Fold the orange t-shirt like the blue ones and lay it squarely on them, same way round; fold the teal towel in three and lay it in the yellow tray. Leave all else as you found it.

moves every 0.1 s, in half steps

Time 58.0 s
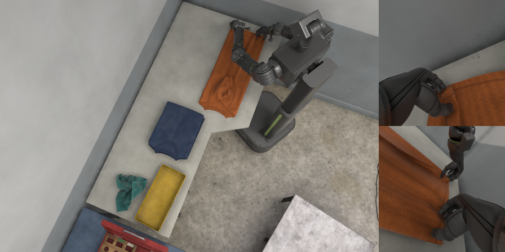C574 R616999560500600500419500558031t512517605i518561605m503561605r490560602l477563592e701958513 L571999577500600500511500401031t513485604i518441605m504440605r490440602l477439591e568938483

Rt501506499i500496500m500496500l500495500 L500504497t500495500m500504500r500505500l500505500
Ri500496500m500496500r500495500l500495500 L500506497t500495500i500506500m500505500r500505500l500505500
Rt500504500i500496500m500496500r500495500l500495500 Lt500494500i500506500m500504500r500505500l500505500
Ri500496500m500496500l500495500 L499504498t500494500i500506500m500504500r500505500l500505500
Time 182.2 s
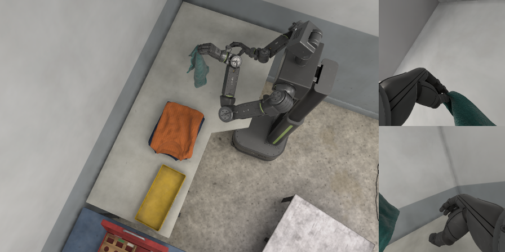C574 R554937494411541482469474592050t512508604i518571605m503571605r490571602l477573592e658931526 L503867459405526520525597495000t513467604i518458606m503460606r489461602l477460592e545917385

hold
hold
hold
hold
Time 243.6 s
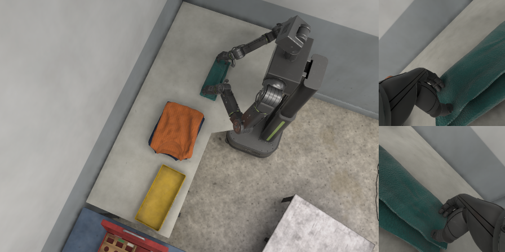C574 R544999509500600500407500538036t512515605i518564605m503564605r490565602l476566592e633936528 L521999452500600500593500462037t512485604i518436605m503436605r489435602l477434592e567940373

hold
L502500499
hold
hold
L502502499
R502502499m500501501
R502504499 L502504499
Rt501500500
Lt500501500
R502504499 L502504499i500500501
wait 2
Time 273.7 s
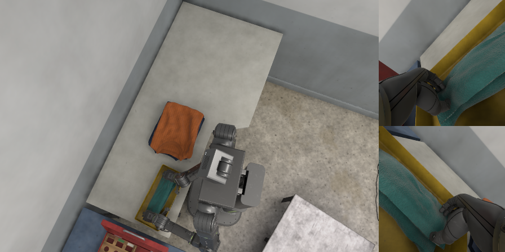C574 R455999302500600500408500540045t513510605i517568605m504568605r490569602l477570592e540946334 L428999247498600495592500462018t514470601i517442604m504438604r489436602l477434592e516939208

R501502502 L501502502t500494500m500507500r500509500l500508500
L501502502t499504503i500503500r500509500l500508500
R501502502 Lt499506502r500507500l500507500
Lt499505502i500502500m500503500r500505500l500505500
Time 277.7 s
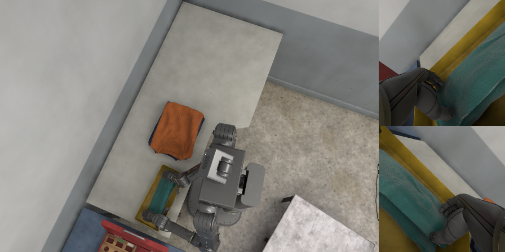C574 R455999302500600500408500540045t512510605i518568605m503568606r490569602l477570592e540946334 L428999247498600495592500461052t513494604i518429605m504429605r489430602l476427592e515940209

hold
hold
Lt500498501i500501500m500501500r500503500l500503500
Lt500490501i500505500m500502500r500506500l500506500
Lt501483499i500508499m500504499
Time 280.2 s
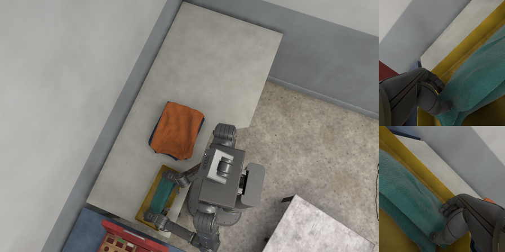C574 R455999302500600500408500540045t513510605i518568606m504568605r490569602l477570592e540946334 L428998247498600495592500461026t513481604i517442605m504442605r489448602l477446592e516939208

L498484501i500501500
L498484501t500499500
L500486500m500501500l500501500
L501488502
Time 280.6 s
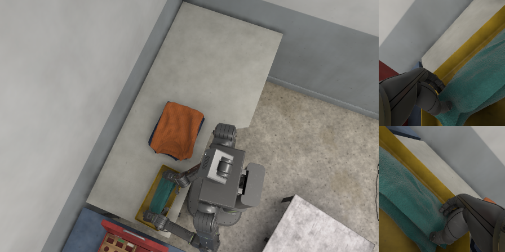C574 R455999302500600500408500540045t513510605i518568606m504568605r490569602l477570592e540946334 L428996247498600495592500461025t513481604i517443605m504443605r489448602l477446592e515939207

Rt501501500 L501492502i500501500r500501500
Ri499500500m499500500
Ri499500499m499500499 Lt499499500
hold
L501498502m500501500l500501500
Lt500499500i500501500r500501500
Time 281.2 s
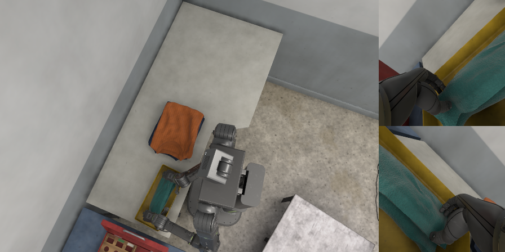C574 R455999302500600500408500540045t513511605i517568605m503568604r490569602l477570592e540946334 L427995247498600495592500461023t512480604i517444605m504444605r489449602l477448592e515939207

Rm501500501
Lt500503501i500497501m500496501r500496501l499496501
Ri501500501 Lt500514502i500484502m500484502r500486503l498484501
Lt500524500i500474500m500475501r500473501l499475498
Ri501499501 Lt500523499i500476499m500479500r500471499l500476496
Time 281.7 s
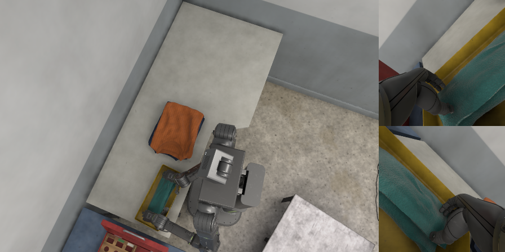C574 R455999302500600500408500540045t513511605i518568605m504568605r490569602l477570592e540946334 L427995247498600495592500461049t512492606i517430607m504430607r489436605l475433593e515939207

Li500485498m500484498l501485496
Lr500489498l502492497
Rm499500500 Ll501495497
Rt500500499 Ll500496498
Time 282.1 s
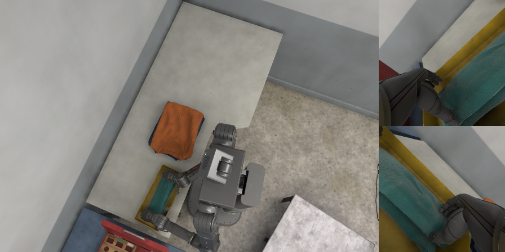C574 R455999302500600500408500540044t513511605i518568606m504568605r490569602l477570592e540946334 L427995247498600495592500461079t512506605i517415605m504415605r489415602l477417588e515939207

L501500502
Ri499500499
L501502502
Rt500501501m500501500
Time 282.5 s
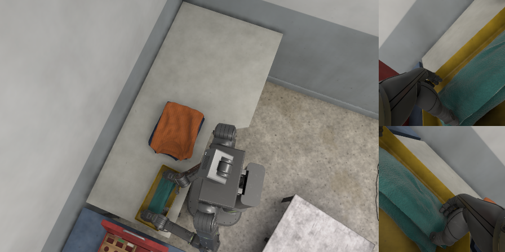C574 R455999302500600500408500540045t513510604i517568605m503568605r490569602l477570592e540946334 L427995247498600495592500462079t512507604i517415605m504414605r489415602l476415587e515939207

hold
L501500502
L501502502
Rm501500500 L501502502500502500500
hold
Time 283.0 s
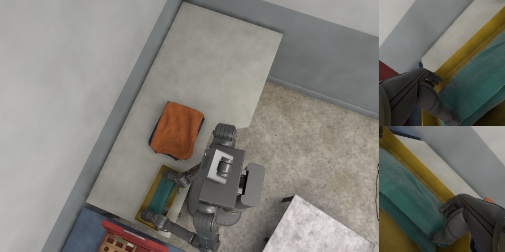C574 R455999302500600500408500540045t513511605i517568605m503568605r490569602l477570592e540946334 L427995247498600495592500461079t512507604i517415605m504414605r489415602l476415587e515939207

Ri501500501 L501500502
L501500502
L501502502
hold
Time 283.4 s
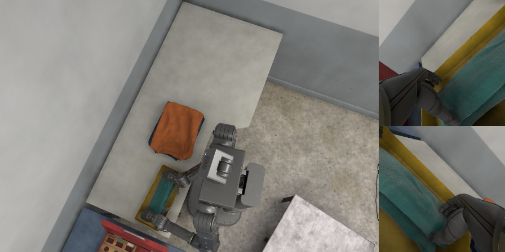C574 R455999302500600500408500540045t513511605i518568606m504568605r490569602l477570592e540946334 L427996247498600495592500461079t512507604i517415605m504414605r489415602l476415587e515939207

L501502502
hold
hold
L501500502
Rm499501500
hold
Rt500499500i500500499 L501500502
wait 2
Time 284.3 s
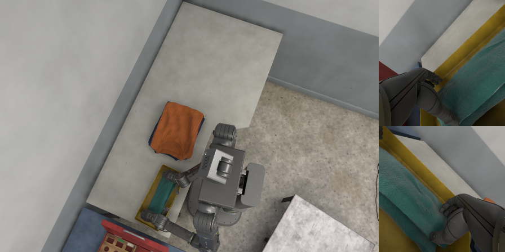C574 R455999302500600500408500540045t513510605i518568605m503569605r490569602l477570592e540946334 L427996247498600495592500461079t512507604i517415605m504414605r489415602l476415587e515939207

R501490502t500499500i499502500m500501500r500501500l500501500 L503490500500500503500
R504478502t500492500i499508500m500508500r500507500l500507499 L504480502
R504462502500500503500t500485500i499515500m500515500r500512500l500511498 L504464502
R503450500t500481499i500514501m500516500r500514500l500513496 L504454502500500503500
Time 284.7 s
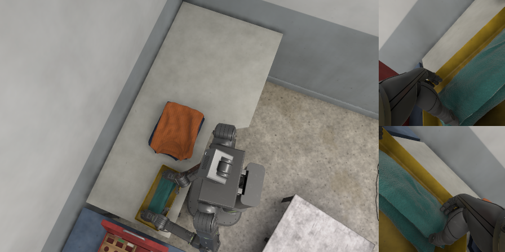C574 R455998302500600500408500540059t512504605i517576605m503576605r490575603l477577591e541946334 L428994248497600495592501461079t512507604i517415605m504414605r489415602l476415587e516939207

R501442502501502504500t500488499i501508500r500511500 L504446502501498504500
R501438502t500496500i501504500 L505444503
R501438502501500504500 L505444503503498503500
R501440502502500506500i500502499m501500500 L505448503504500505500
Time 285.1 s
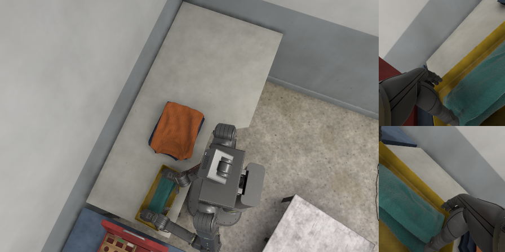C574 R455988302498600501409498541080t512492604i518585606m503586605r490586603l477584588e542946333 L428985248495600496592503461079t512507604i517415605m504414605r489415602l476415587e517938205

R505444503504500507500 L505452503504500507500
R508446506505500509500 L508454504505500509500
R512448511505498512500e524496498 L511456504505498509500
R514448514506498513500e535494492 L513456503506498511500
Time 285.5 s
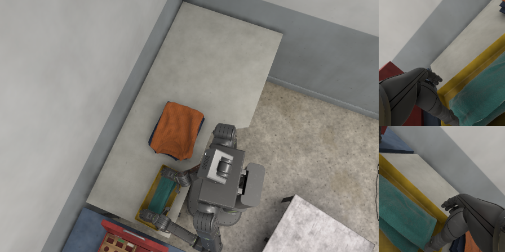C574 R455979303493600503409492540080t512493604i518585605m504586605r490586603l477584588e545945333 L429977248491600499592508462079t512507604i517415605m504414605r489415602l476415587e519937204

R519450520506498513500e547490484 L515458503506498511500
R522450523506500513500e553486482 L517458502506498511500
R527452529506500513500e551486496 L520460502506498511500
R530454533506498513500e549488512 L518460500506498511500
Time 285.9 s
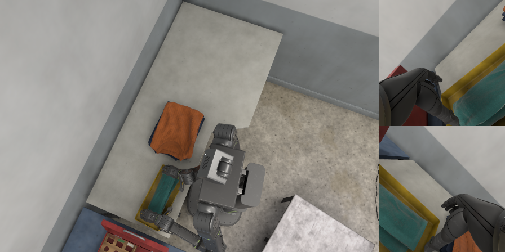C574 R458971306485599506409484539080t512493604i518585605m504586605r490586603l477584588e552943331 L431971248485599502592515463079t512507604i517415605m504414605r489415602l476415587e524935203

R532456538506498513500e546492527 L520464502506498511500
R535456541506498513500e546490537 L523464502506498511500
R538458546506500513500e547488544 L524466501506498511500
R541460549506500513500 L526468499506498511500
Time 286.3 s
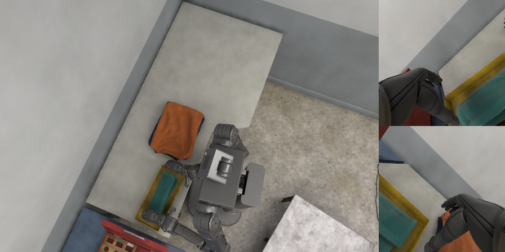C574 R463964313478597508410476537080t512493604i518585605m504586605r490586603l477584588e560942336 L434965248479598505591521465079t512507604i517415605m504414605r489415602l476415587e529933202

R544462552506500513500 L526472499506498511500
R545464554506498513500 L528474500506498511500
R546468555506498513500e567468546 L528476500506500511500
R545472554506498513500e572460534 L528478500506500511500
